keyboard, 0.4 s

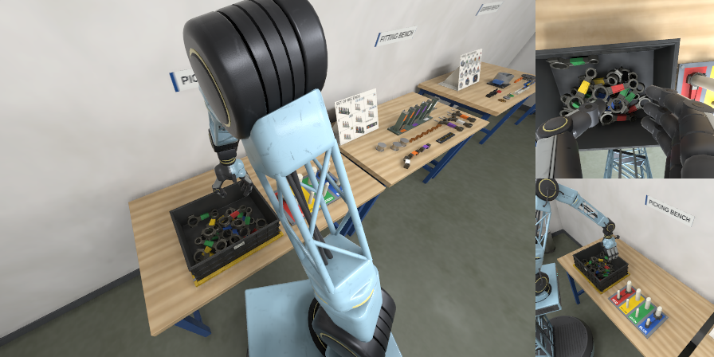R -147 669 546, 0 100 1, 91 0 41, 64, tips 0 -44 175, 30 43 178, 0 43 178, -30 43 178. Base. Camera 1669, 0 73 68, 100 0 0

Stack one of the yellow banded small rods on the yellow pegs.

> a20 f6 s13 i1 q30 j1
